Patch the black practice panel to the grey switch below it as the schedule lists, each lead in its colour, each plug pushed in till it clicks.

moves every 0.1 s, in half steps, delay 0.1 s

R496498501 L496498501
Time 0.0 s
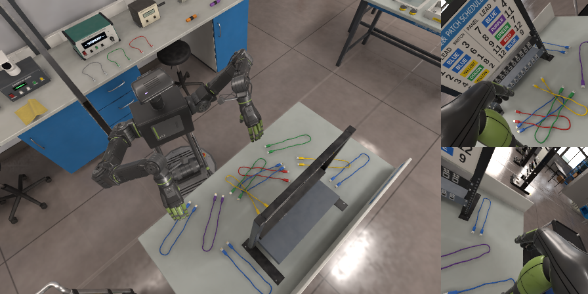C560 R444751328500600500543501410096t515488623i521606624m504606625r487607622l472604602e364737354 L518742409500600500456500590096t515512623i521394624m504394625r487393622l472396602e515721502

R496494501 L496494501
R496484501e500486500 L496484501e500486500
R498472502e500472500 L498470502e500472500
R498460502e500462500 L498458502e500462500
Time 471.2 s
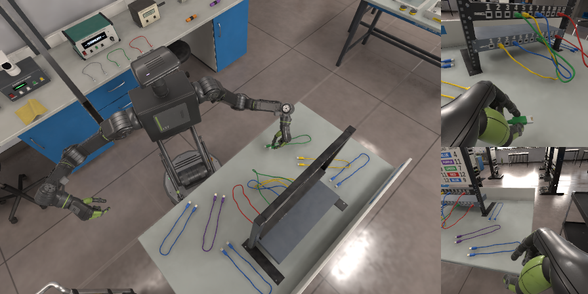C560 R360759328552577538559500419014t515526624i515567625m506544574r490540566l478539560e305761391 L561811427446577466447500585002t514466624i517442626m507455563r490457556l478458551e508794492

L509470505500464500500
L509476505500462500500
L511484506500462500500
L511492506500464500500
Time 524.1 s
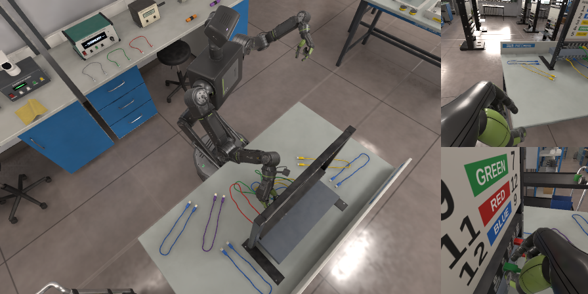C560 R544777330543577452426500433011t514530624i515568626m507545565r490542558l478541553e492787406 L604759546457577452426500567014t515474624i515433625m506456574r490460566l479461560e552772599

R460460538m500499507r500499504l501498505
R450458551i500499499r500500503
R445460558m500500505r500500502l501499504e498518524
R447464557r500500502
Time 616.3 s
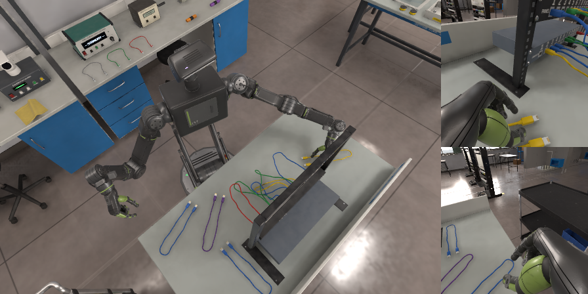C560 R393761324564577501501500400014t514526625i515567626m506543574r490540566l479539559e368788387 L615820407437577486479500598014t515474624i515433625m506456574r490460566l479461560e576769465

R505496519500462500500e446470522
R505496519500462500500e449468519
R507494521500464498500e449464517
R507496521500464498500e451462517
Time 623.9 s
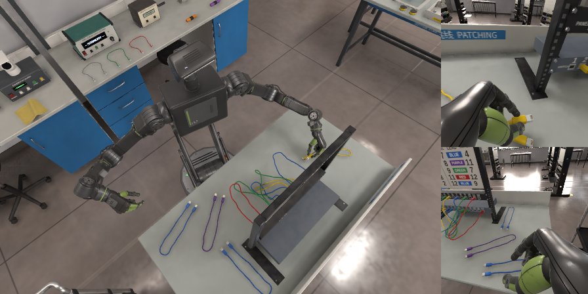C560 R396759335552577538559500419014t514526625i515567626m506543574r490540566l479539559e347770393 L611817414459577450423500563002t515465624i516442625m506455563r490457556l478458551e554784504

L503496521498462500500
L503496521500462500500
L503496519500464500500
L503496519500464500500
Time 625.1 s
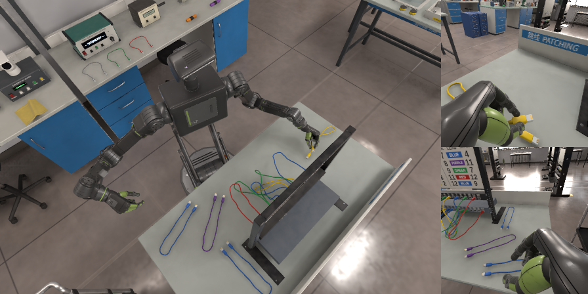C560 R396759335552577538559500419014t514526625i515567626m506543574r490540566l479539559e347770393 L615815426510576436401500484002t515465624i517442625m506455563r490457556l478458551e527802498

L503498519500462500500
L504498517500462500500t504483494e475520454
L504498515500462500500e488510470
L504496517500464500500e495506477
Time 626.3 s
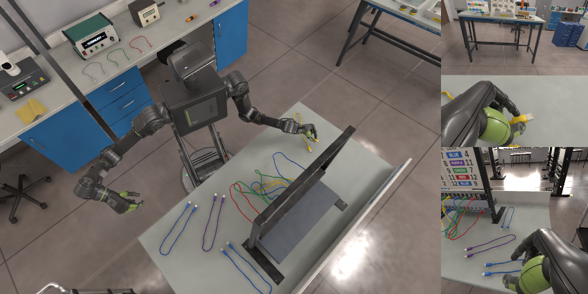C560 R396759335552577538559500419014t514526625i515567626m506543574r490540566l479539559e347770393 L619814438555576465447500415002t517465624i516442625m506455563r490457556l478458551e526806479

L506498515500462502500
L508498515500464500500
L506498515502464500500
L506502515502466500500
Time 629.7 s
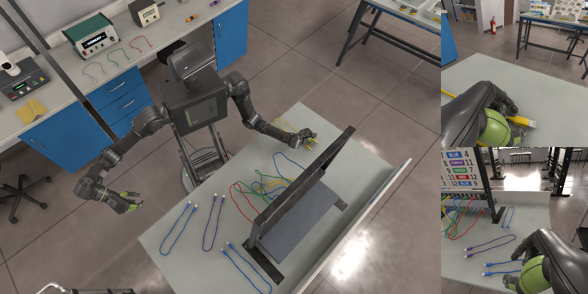C560 R396759335552577538559500419014t514526625i515567626m506543574r490540566l479539559e347770393 L622828444564576494490500401015t516474624i515433626m507456571r490459563l478460557e529806469

Lm500500502
Lr500500502
Lm500500502r500501501l501500501
Lr500501501
L500490502
L498478502
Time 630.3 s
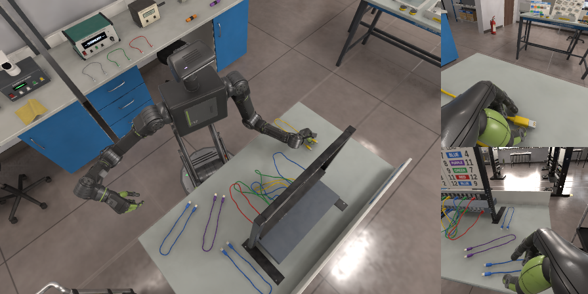C560 R396759335552577538559500419014t514526625i515567626m506543574r490540566l479539559e347770393 L621828444564576494490500401014t515474624i515433626m507456574r490460566l479461560e529806469

L490456502
L479436503
L467424505e499500504
L459422506e501500506
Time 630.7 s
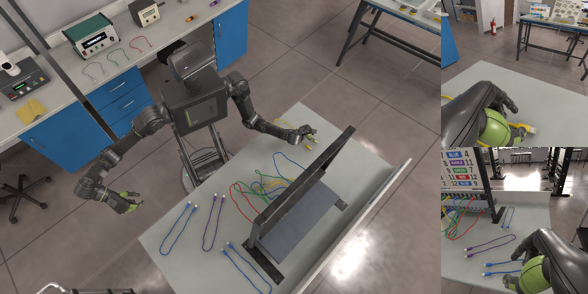C560 R396759335552577538559500419014t514526625i515567626m506543574r490540566l479539559e347770393 L617815445564576493490500401014t515474624i515433626m507456574r490460566l479461560e529806469

L467440505
L479462505
L491482503
hold
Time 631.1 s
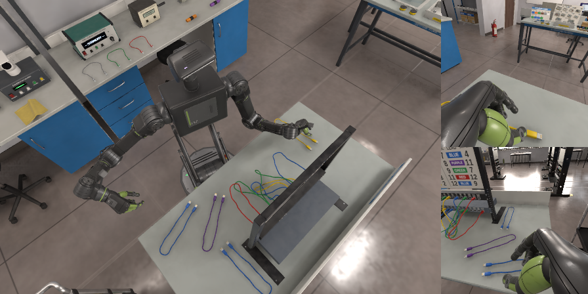C560 R396759335552577538559500419014t514526625i515567626m506543574r490540566l479539559e347770393 L612806445564576493489500401014t515474624i515433626m507456574r490460566l479461560e529806469

hold
hold
hold
Le478504472
L502498502e456506441
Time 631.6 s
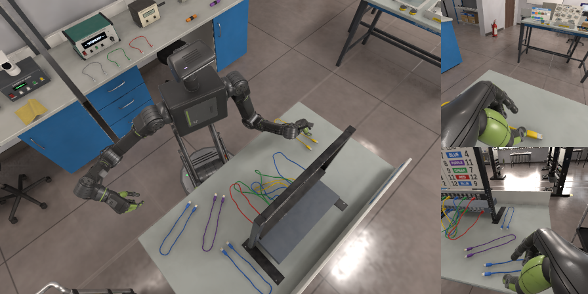C560 R396759335552577538559500419014t514526625i515567626m506543574r490540566l479539559e347770393 L612806445564576493489500401014t515474624i515433626m507456574r490460566l479461560e527806467

Le448504427
Le451498426
Le451490424
Le455482422
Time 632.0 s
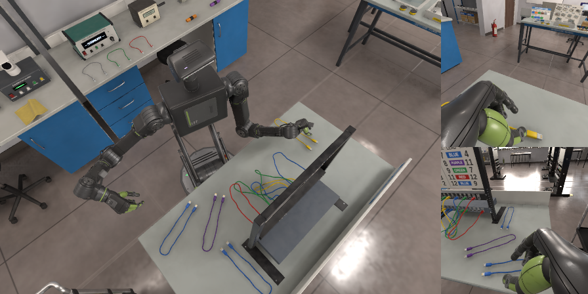C560 R396759334552577538559500419014t514526625i515567626m506543574r490540566l479539559e347770393 L612806445564577493489500401014t515474624i515433626m507456574r490460566l479461560e516806451

L501500504500498500500e459478421
Le468478432
L500500502
hold
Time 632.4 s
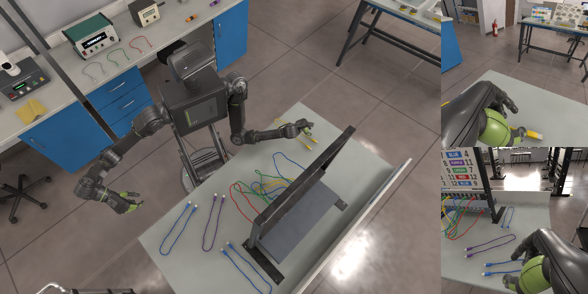C560 R396760334552577538559500419014t514526625i515567626m506543574r490540566l479539559e347770393 L612806445564577493489500401014t515474624i515433626m507456574r490460566l479461560e510802438

hold
hold
hold
L500484502e509502505
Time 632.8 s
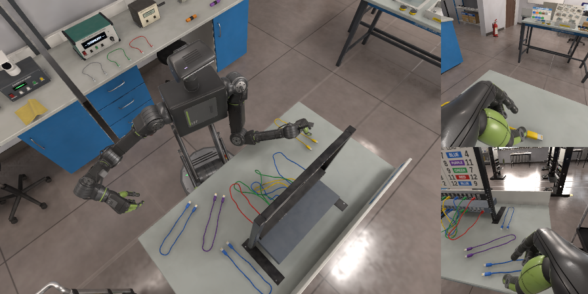C560 R396759335552577538559500419014t514526625i515567626m506543574r490540566l479539559e347770393 L612806445564576493490500401014t515474624i515433626m507456574r490460566l479461560e510802438

L500466502e524504516
L502438502e546506527
L502416502e568502529
L502402500e572488503
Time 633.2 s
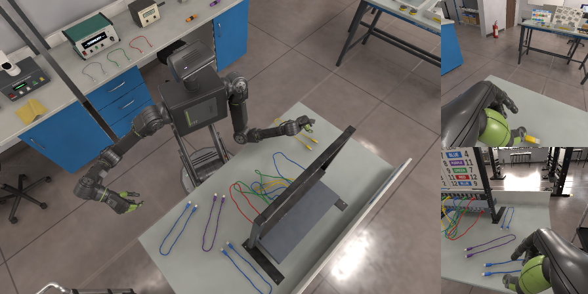C560 R396759334552577538559500419014t514526625i515567626m506543574r490540566l479539559e347770393 L611793445564576493490500401014t515474624i515433626m507456574r490460566l479461560e519803443

L502396500e560472465
L500396500e554462450
L500406502
L502430502
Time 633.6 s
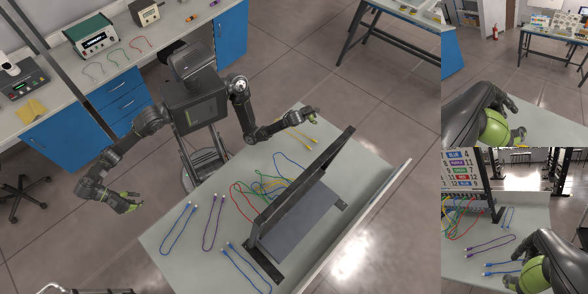C560 R396760334552577538559500419014t514526625i515567626m506543574r490540566l479539559e347770393 L611772445564576493490500401014t515474624i515433626m507456574r490460566l479461560e532796434

L504456503
L503478505
hold
hold
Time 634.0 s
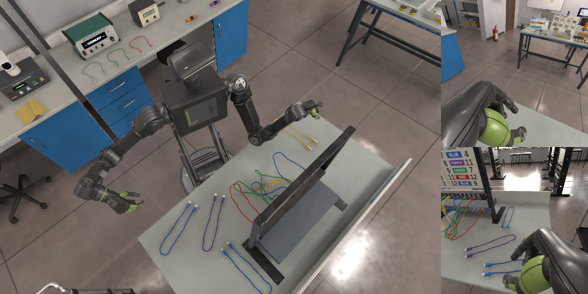C560 R396759334552577538559500419014t514526625i515567626m506543574r490540566l479539559e347770393 L612766445564576493489500401014t515474624i515433626m507456574r490460566l479461560e536792432

hold
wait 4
B500502501
B498507502
B495515504
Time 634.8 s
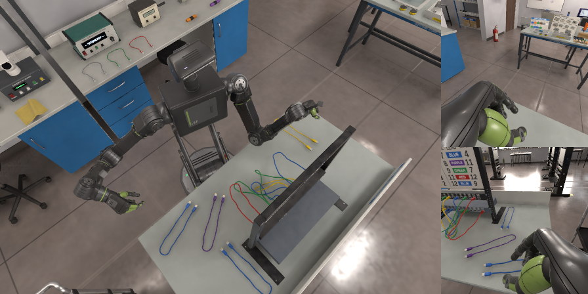C560 R397760335552577538559500420014t514526625i515567626m506543574r490540566l479539559e348770394 L612766446564576494490500401014t515474624i515433626m507456574r490460566l479461560e537793433

B493523507
B491531510
L505502507 B489539512
B487546514
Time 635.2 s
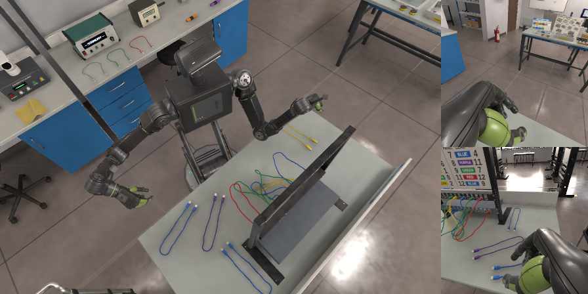C560 R410759343551577539562500421014t514526625i515567626m506543574r490540566l479539559e359770400 L622766460564576495493500400014t515474624i515433626m507456574r490460566l479461560e547793445

B485551516
B483555518
B481560519
B480563520
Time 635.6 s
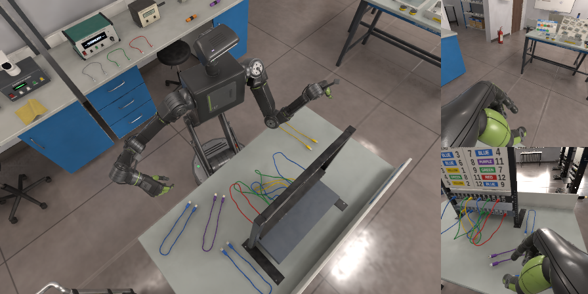C560 R434760358548577542566500425014t514526625i515567626m506543574r490540566l479539559e380770412 L640766486565576499498500400014t515474624i515433626m507456574r490460566l479461560e565793466

B480566521
B480567522
B479568522
B479568521
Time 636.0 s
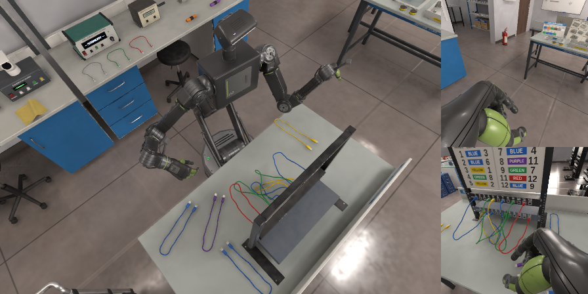C560 R463759378545577545570500429014t514526625i515567626m506543574r490540566l479539559e405770429 L659766519564576503504500400014t515474624i515433626m507456574r490460566l479461560e586793495

B480566521
B481563520
B482560519
B483557518
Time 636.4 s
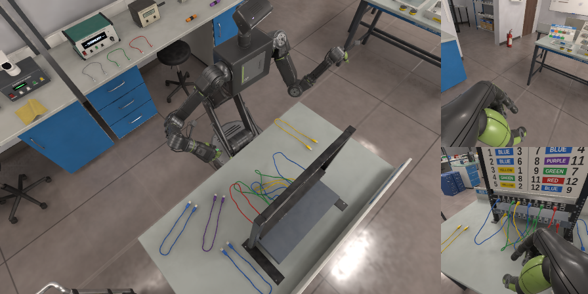C560 R488759399543577548575500433014t514526625i515567626m506543574r490540566l479539559e427770446 L676766552564576507510500401014t515474624i515433626m507456574r490460566l479461560e604793523

B485552516
B487545514
B488538512
B490532510
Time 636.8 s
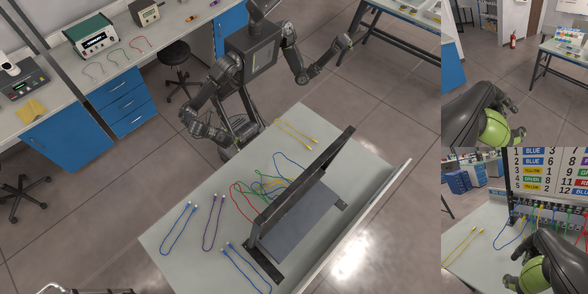C560 R506759415540577549577500437014t514526625i515567626m506543574r490540566l479539559e443770459 L687766576564577509515500401014t515474624i515433626m507456574r490460566l479461560e616793544

B493525508
B496516506
L498498498 B498508503
hold
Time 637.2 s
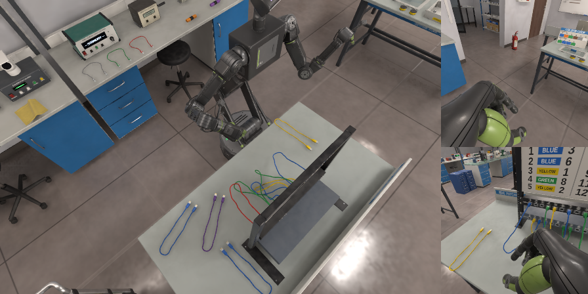C560 R513759422539577550579500438014t514526625i515567626m506543574r490540566l479539559e449770464 L691766586563577510516500401014t515474624i515433626m507456574r490460566l479461560e621793552

hold
hold
hold
hold
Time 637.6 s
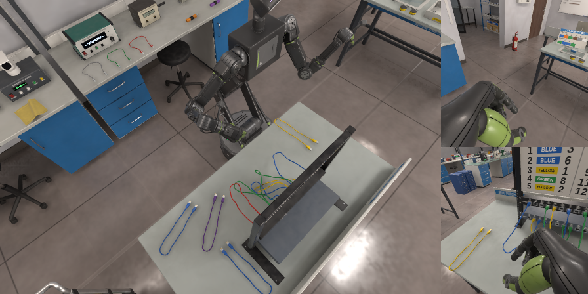C560 R512760421540577550579500438014t514526625i515567626m506543574r490540566l479539559e449770464 L690766585564576511516500401014t515474624i515433626m507456574r490460566l479461560e621793552

hold
hold
hold
R511502506500504500500 L498498502500506500500
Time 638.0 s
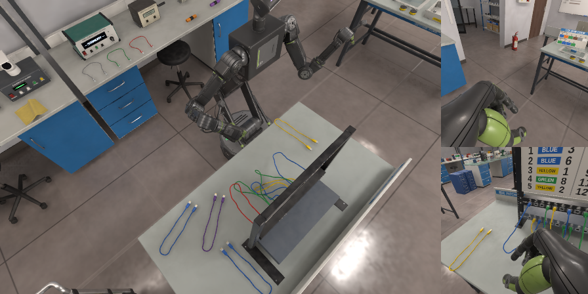C560 R512759421540577550579500438014t514526625i515567626m506543574r490540566l479539559e449770464 L691766585564576511516500401014t515474624i515433626m507456574r490460566l479461560e621793552

R527510508500510500500 L496498501500512500500
R547520513500518500500 L494498499500520500500
R560528517498526500500 L492498497500530500500
R566534520498532500500 L490498497500536500500
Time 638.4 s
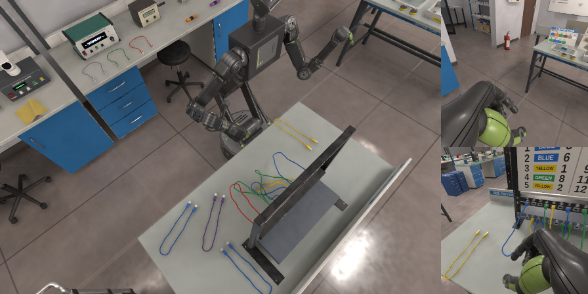C560 R522764423546577545570500429014t514526625i515567626m506543574r490540566l479539559e450774467 L689766584565576501501500400014t515474624i515433626m507456574r490460566l479461560e618794553

R564536518500536500500 L490496497500536500500
R562538517500538500500 L490496497500536502500
R560538519500538500500 L490496497500538502500e499508518
R560536519498536500500 L491496495500538500500e501508520
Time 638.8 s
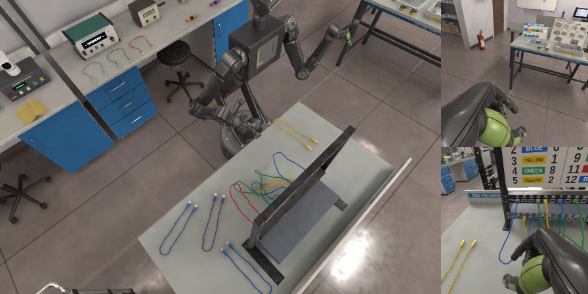C560 R536773426556577531549501413014t514526625i515567626m506543574r490540566l479539559e452781474 L687765582562577483474500404014t515474624i515433626m507456574r490460566l479461560e617796556

R560536519498536500500 L491496495498536500500e502504516
R560536517500538500500 L491496495500536500500e506502513
R562536517500538500500 L493496495500538500500e508500513
R562538517498536500500e557546509 L493496495500538500500
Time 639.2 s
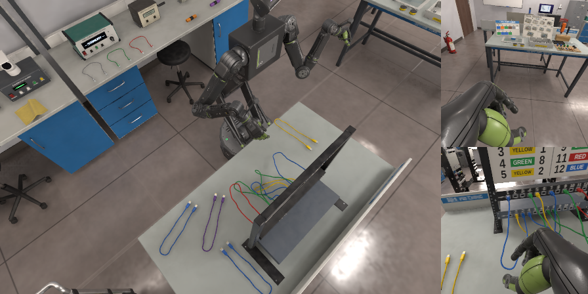C560 R549781429562577516523501403014t514526625i515567626m506543574r490540566l479539559e458788476 L685764579555577467448500415014t515474624i515433626m507456574r490460566l479461560e618797559

R560538517498536500500 L493496493500538500500
R560538517498538500500 L491496493500538500500
R560534517498538500500 L491494495500536502500e521486495
R558530517500536500500 L493496495500534502500e529452428
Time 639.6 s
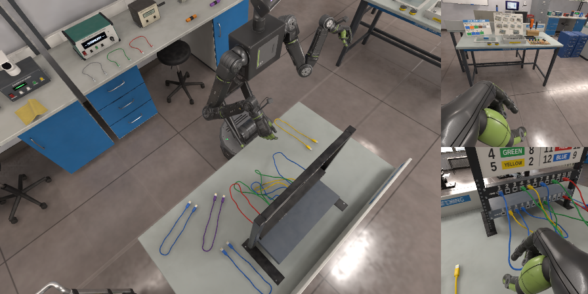C560 R563789431565576498496500400014t514526625i515567626m506543574r490540566l479539559e475799480 L682764577543577453426500432014t515474624i515433626m507456574r490460566l479461560e622795561

R554528514500532502500 L495496495498532500500e541402363
R555526512500532502500 L493498491500532502500e549358350
R555522512500534500500 L490498488502534502500e551332378
R558520517498534500500 L489496490502536502500e551324417
